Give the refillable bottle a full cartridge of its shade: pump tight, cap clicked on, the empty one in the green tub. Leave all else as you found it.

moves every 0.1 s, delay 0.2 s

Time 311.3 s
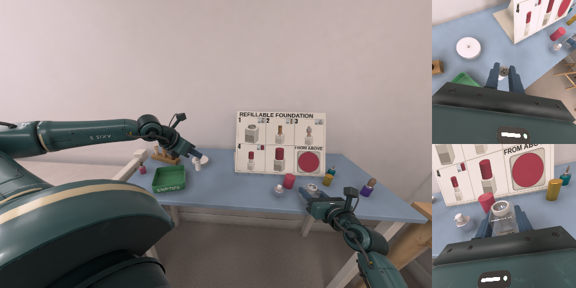C527 R586604357496521598600500505044e575606230 L478574374553570548568500426020e392530302 E544527

L448504511500495500500
L455507509500495500500
L464511507500496501500
L478514504
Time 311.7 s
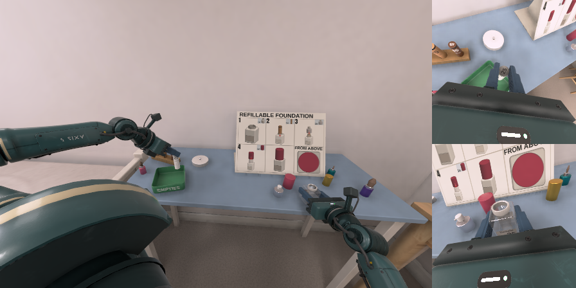C527 R586604357496521598600500505044e575606230 L456576378549570553574500432020e388530289 E544527

L489516502500499500500
L497512501
L499507500
hold
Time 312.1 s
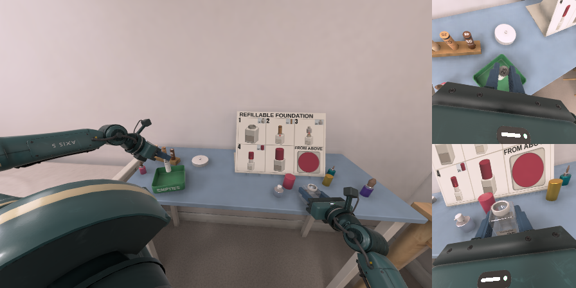C527 R586604357496521598600500505044e575606230 L447582380547570554576500435020e387532285 E544527

hold
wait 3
L501504500
L501509500
L500517500
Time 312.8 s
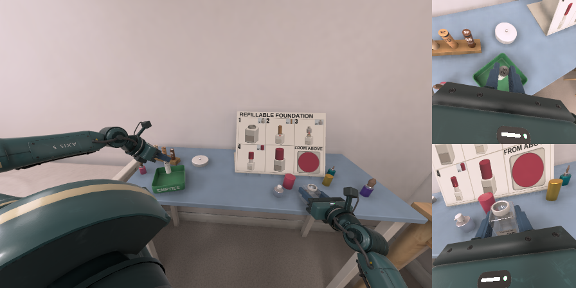C527 R586604357496521598600500504044e575606230 L447583379547570554576500435020e387532285 E544527

L500522500e500504504
L500521500e500506505
L500517500
L500511500
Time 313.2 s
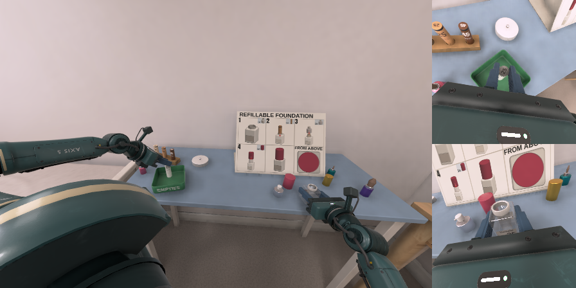C527 R586604357496521598600500504044e575606230 L447590380547570554576500434020e387533286 E544527

L500506500500500500526
hold
hold
L500501500
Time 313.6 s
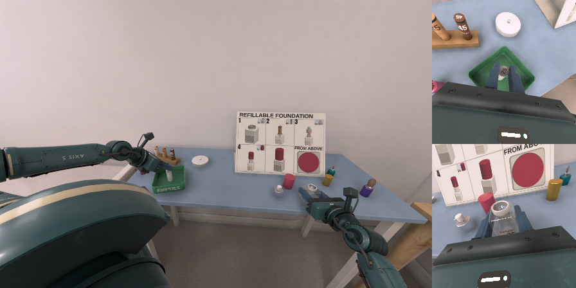C527 R586604357496521598600500504044e575606230 L447594380547569555576500435021e387534287 E544527

hold
hold
hold
hold
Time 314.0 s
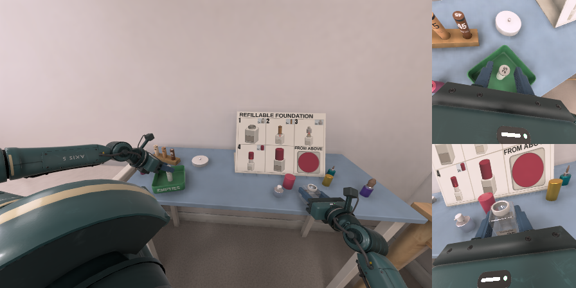C527 R586604357496521598600500504044e575606230 L447595380547570554576500435046e387534288 E544528

L500493500
L500485500
L499474501
L498466504500498500500
L492468515500491500500
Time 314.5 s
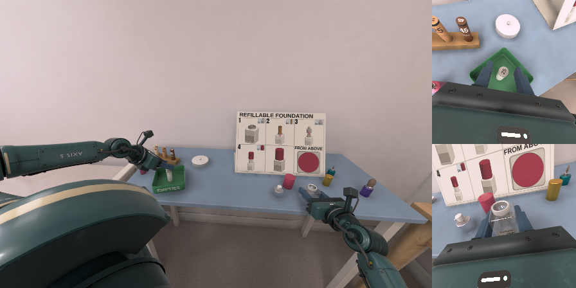C527 R586604357496521598600500504044e575606230 L447591380547570554576500435046e387534287 E544527

L484477527501484499500e504488508
L475490541502476499500e507487518
L469499550503470499500
L468505553503469499500
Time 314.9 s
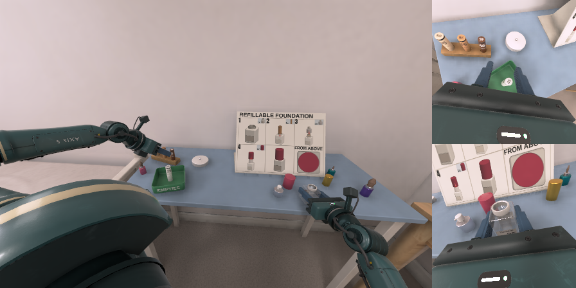C527 R586604357496521598600500504044e575606230 L442579388537569562586500449046e388529287 E544528

L470507550503472499500
L477510540503478500500
L486511528502486501500
L493509515501493501500
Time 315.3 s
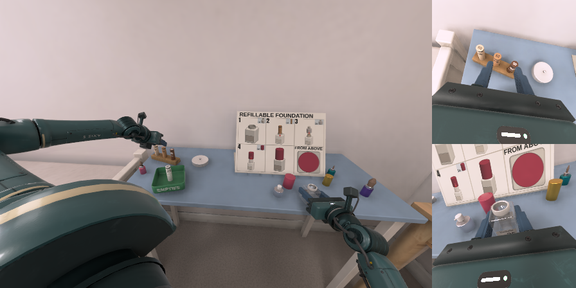C527 R586604357496521598600500504044e575606230 L429580409509566575599499489046e393527301 E544527

L497505506
L499502502
hold
L501501500
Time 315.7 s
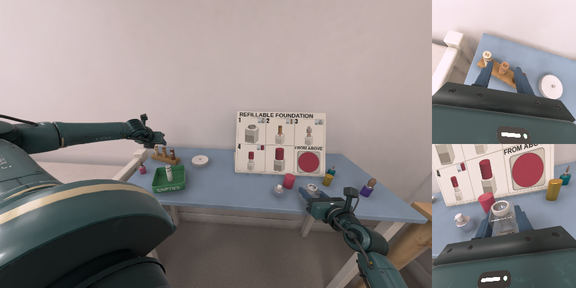C527 R586604357496521598600500504044e575606230 L426583415501565576600500498046e395530307 E544528

hold
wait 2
L501502504500500500496
L503506508
L504511512
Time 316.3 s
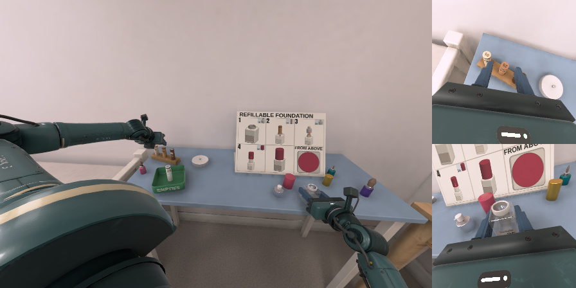C527 R586604357496521598600500504044e575606230 L426584415501565576600500498046e395530308 E544527

L504515514
L503516512
L502514507
L501510503
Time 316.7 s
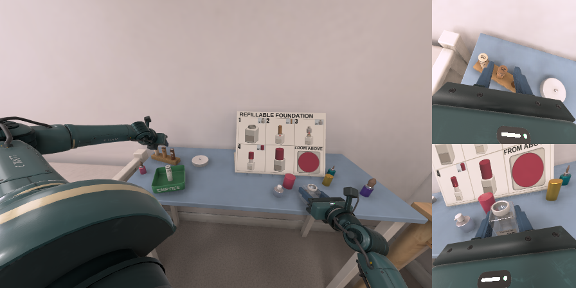C527 R586604357496521598600500504044e575606230 L428588420501565576600500498042e397533312 E544527

L500506501
hold
hold
L500500500500500500468
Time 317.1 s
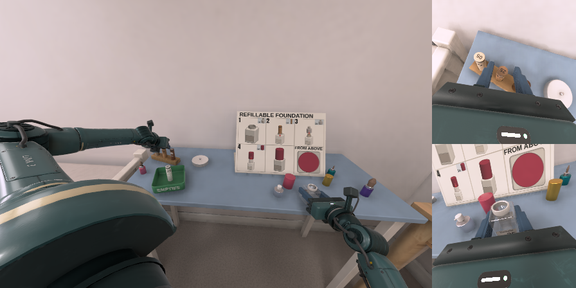C527 R586604357496521598600500504044e575606230 L428592422501565576600500498042e398535315 E544527

hold
hold
hold
hold
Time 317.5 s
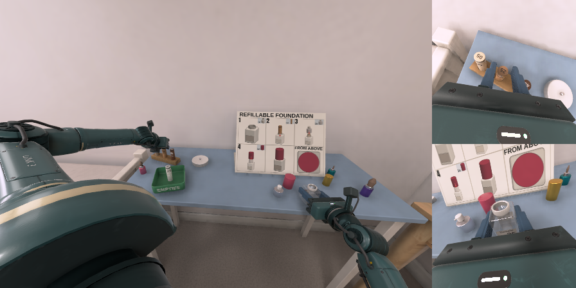C527 R586604357496521598600500504044e575606230 L428593422501565576600500498028e398535315 E544527

hold
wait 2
L500497500
L500492500
L500482500
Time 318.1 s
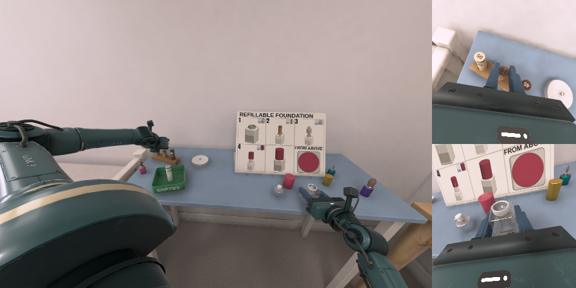C527 R586604357496521598600500504044e575606230 L428593422501565576600500498020e398535315 E544527

L500472500
L501460501
L503455500501501500500
L510459497501502500500e497500495
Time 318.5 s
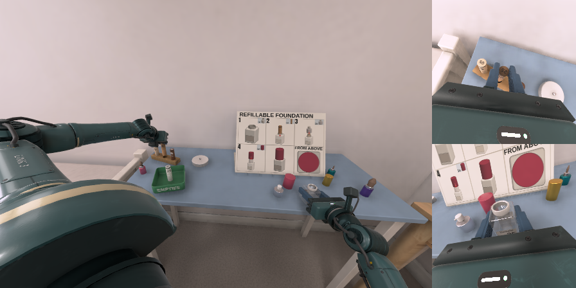C527 R586604357496521598600500504044e575606230 L428583422501565576600500498020e397534313 E544527

L520469493500504500500
L534482487500507500500
L545493482500510500500
L550499479500511500500
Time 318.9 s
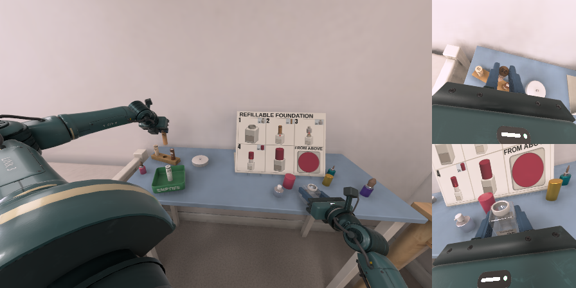C527 R586604357496521598600500504044e575606230 L434567419505565576600500494020e397533312 E544528

L553501478500512500500
L553501478500512500500
L553501478500512499500
L553501478499512499500
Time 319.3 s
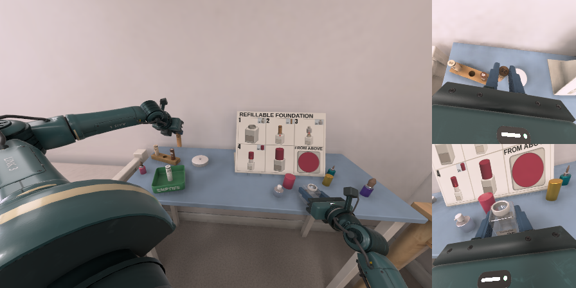C527 R586604357496521598600500504044e575606230 L456567410517564575597501477020e397533313 E544528

L553501478499512500500
L553501477500511500500
L553501477500511500500
L553501478500512500500
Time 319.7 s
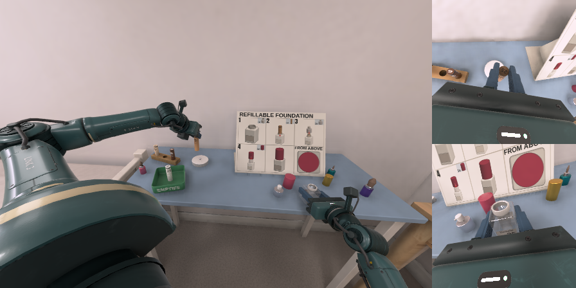C527 R586604357496521598600500504044e575606230 L479567401530565570592500461020e401537319 E544527

L552501478500512499500
L552500477500512499500
L553500477500512500500
L553501477500511500500e532519524
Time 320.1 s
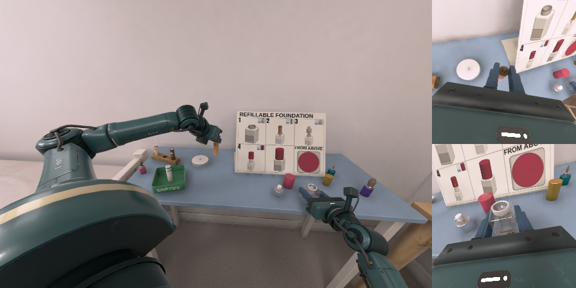C527 R586604357496521598600500504044e575606230 L502568391542565564584500445020e409544329 E544528

L552500477501511500500e535516522
L552500477501512500500
L552501476500512500500
L552501477500511499500
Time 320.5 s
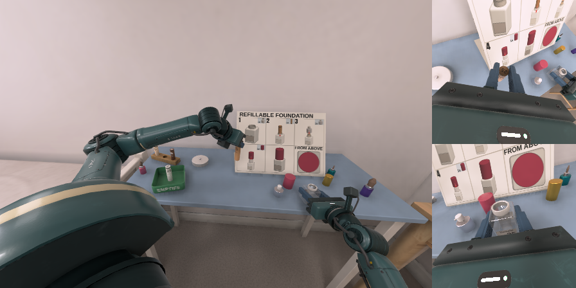C527 R586604357496521598600500504044e575606230 L525568381552565556573500432020e423552339 E544527

L552500477500512499500
L551501476500512500500
L551500476501511500500
L552501476501511500500
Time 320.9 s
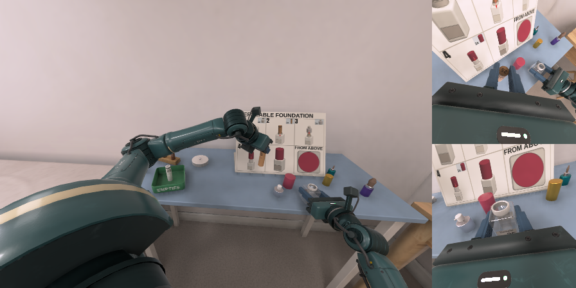C527 R586604357496521598600500504044e575606230 L548568372561565546560500420020e442558346 E544527

L551501476500512500500e544502502
L551500477500512499500e543498500
L550501477500511499500e543501497
L543505479500510500500e537503495
